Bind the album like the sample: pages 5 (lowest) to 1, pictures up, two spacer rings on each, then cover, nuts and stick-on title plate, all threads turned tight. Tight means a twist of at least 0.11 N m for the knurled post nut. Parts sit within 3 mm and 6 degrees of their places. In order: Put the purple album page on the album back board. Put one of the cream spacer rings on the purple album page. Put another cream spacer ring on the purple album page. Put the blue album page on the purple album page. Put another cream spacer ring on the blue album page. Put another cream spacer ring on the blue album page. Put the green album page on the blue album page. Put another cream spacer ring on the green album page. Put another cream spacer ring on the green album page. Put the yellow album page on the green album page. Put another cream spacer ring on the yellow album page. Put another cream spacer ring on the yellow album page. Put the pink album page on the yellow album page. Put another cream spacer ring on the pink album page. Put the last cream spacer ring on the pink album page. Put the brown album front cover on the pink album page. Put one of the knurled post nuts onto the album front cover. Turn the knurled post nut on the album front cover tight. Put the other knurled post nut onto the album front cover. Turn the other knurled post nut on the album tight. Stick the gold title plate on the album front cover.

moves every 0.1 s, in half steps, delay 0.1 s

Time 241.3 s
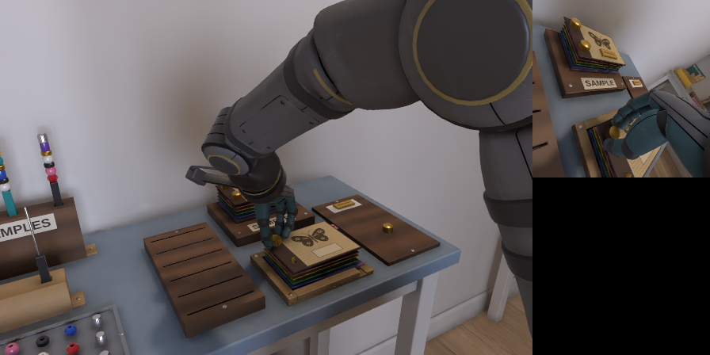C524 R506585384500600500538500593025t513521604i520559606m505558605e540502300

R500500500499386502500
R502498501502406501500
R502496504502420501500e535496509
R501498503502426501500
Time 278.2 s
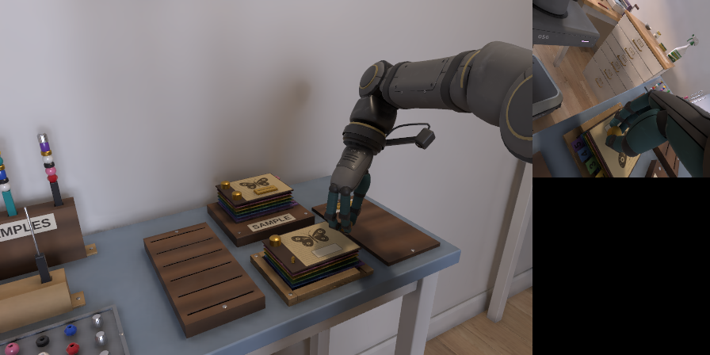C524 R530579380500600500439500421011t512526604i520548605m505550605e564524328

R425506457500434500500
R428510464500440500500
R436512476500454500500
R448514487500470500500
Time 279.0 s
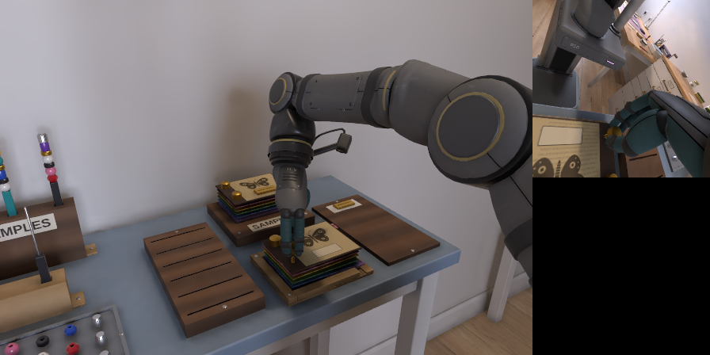C524 R512582371500600500481500402011t512526604i520548605m505550606e552529330

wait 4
R502498501
hold
hold
R502500501
hold
hold
R501504498
R501508498
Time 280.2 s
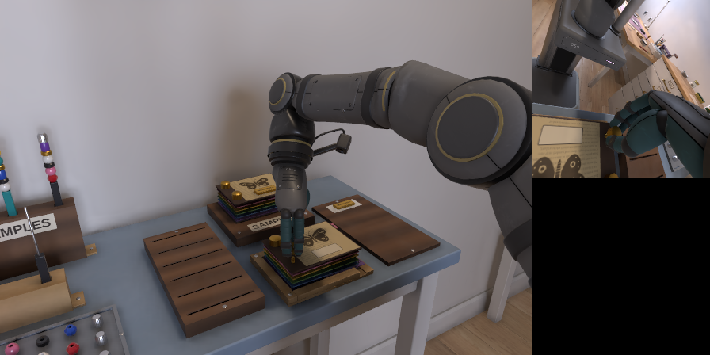C524 R512582372500600500481500402011t512526604i520548605m505550606e552529330

R503512499
R503514499
R502514501
R500512500
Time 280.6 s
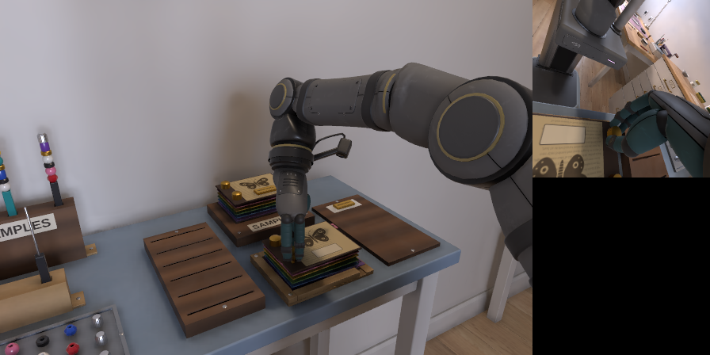C524 R513584371500600500481500402011t512526604i520548605m505550606e552529330

R500508500
hold
hold
hold
R500500500500516500500
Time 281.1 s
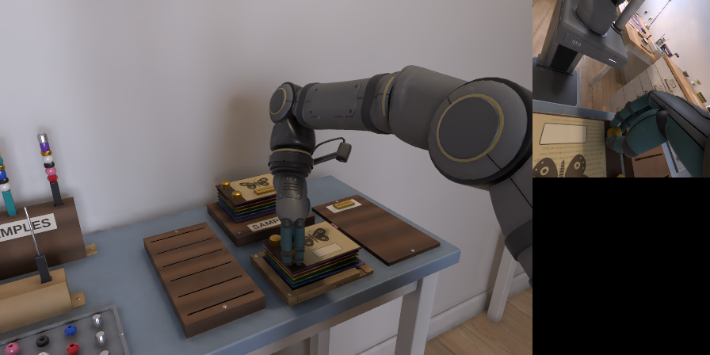C524 R513585371500600500481500402011t512526604i520548605m505550606e552529330

R500500500500536500500
R502500501500570500500
R502500501500600500500
R502500501500622500500
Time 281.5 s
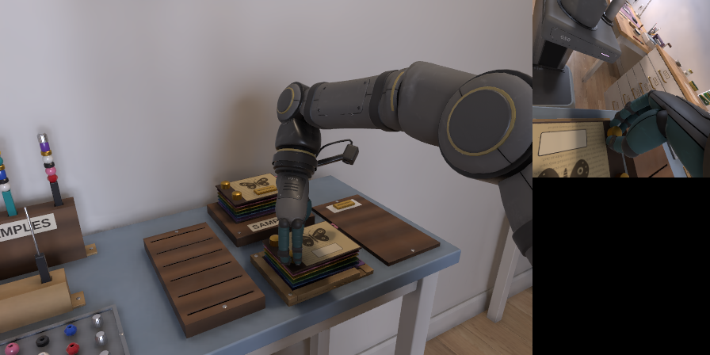C524 R513585371500600500459500409011t512526604i520548605m505550606e557524328

R502500501500632500500t502508498m500494497
R502500501502634501500t502509498
R502500501502634501500t502510498i500497499m500493497
R502500501500634500500
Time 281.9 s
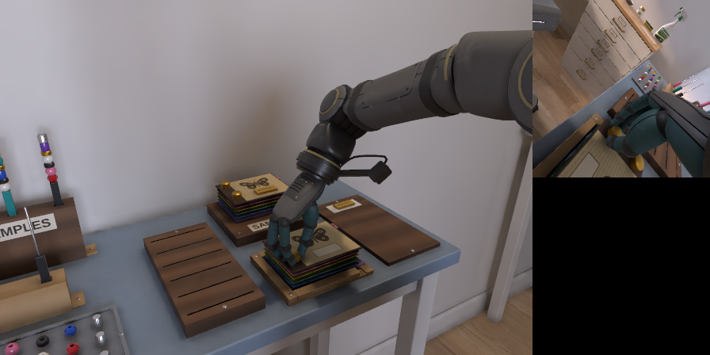C524 R512586371500600500408500460011t512526604i520548605m505550605e564511315

R502500501500634500500
R502500501500634500500
R503500499500632500500
R504500501500616500500
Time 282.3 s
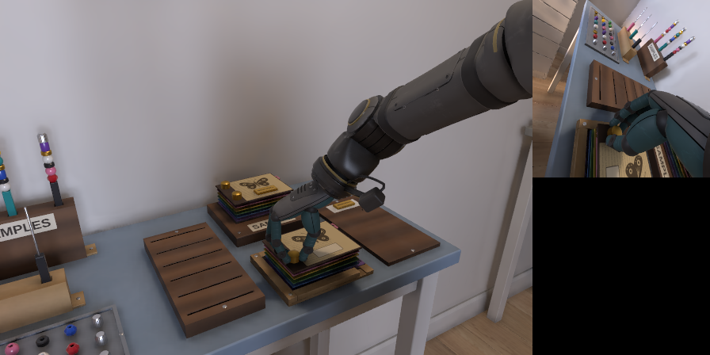C524 R512586371501600500406501534010t512526604i520548605m506550605e562502299

R504500501502598501500
R503500499503584499500
R503500499501576498500e476494464
R500500500500574500500t501507497i498494498
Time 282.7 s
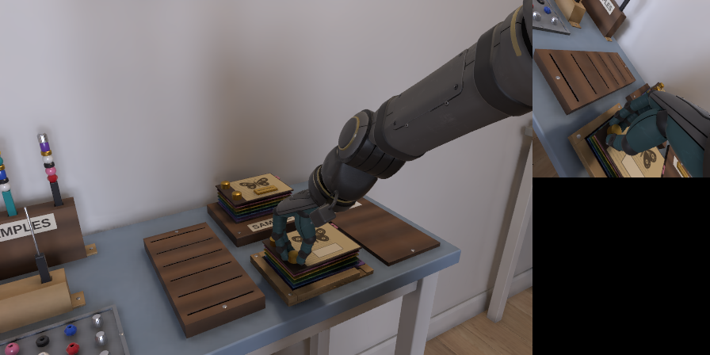C524 R513586371500600500439501580010t513527604i521550605m506551606e559500290

R500500500500572500500
R500500500500572500500e473500487
R502500501501584498500
R502500501501604498500
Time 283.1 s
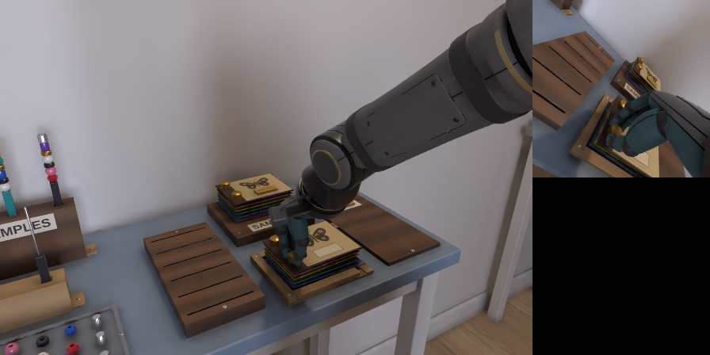C524 R513586371499600499476501597010t513527604i520549605m506550605e555500288

R502498501502622497500e428518510
R502498501502632497500
R502498501502634497500
R500498500502636497500
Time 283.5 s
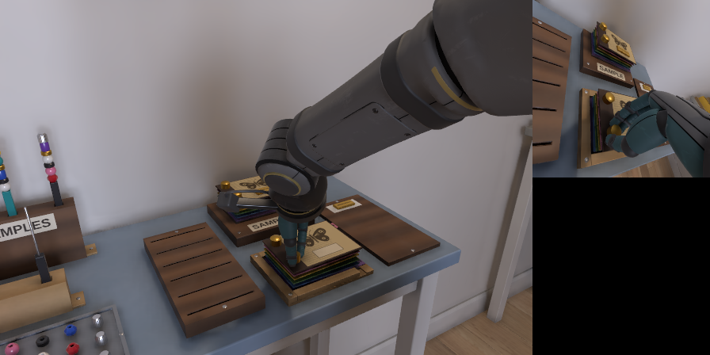C524 R513586372499600499542501591010t513526604i520549605m506550605e542504290

R500498500501634498500
R500498500501634498500t500510498i499497499
R501500498500632500500
R501500498500632500500t500509498m499495498
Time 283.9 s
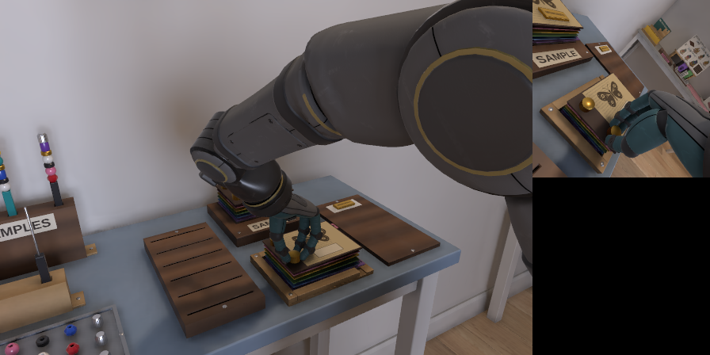C524 R513585372500600500593500535011t513525604i520548605m506549605e528514299

R501500498498616499500t500504499i500499500m500498499
R500498500498594499500t501500500i500501500m501500500
R500498500498562499500t501499500m500501500
Rt501498500i500502500m500501500
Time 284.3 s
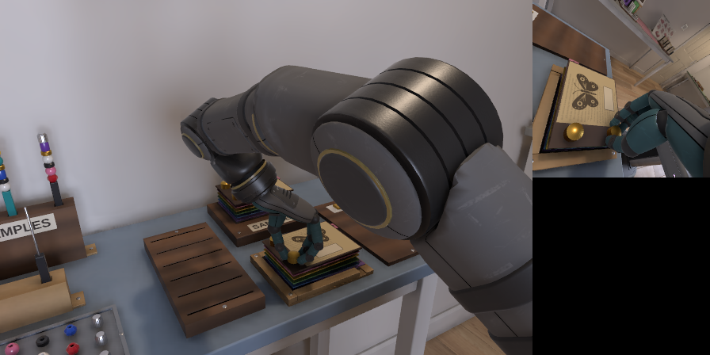C524 R513586371500600500596500472013t513525604i520549605m506551606e523525309

Rt501498500i500502500m500502500
Rt500496500i500504500m500504500
Rt500496500i500508500m500507500
Rt499498500
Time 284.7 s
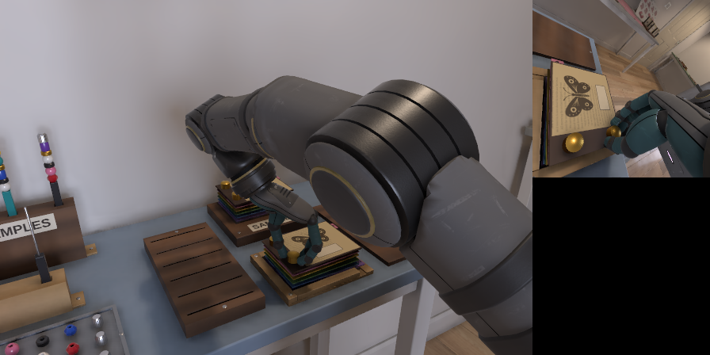C524 R513585371501600500593499464019t513522604i520552605m506554606e523526310

Ri500504500
R500500500500496500500
R500500500500482500500
R499500502500460500500
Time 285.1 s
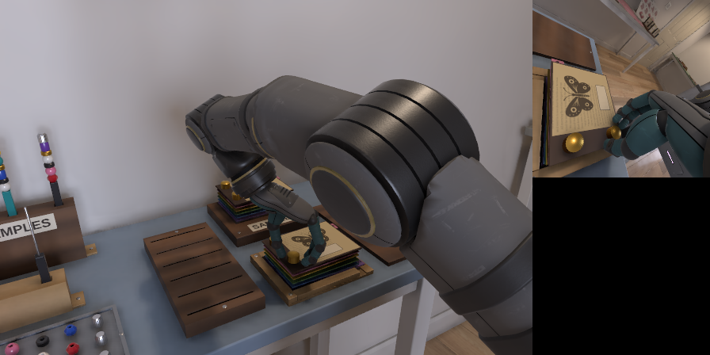C524 R513586371501600500594499465025t513520604i520558605m506558606e523526310

R499498502500424500500
R499498502500394500500
R500498500500374500500
R501500498500368500500
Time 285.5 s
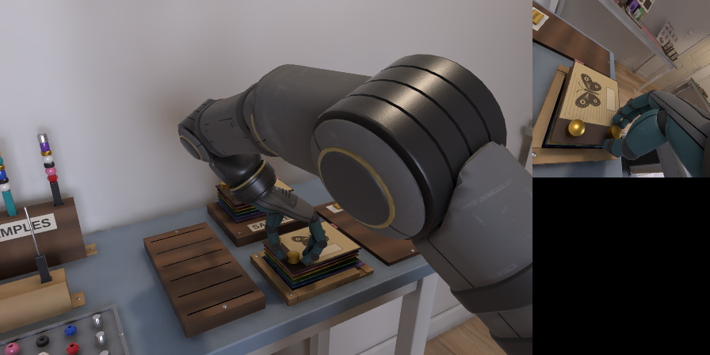C524 R512585372500600500600500507025t513520604i520558605m506558606e526517301

R503500499500368500500
R500500500500368500500
R500500500500368500500
R500500500499368502500
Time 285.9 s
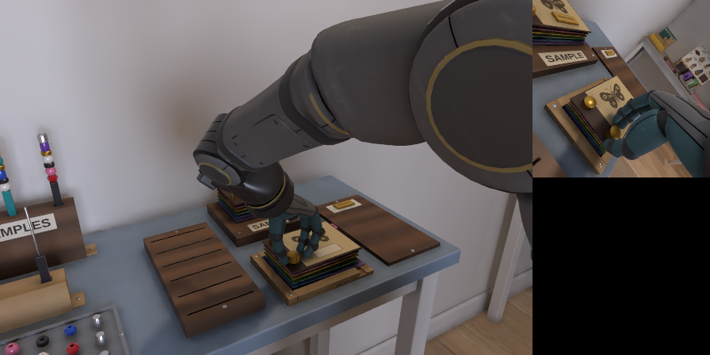C524 R512585372500600500568500574025t513520604i520558605m506558606e539505291

R500500500499368502500
R500500500499372502500
R500500500500390500500
R499498502500408500500
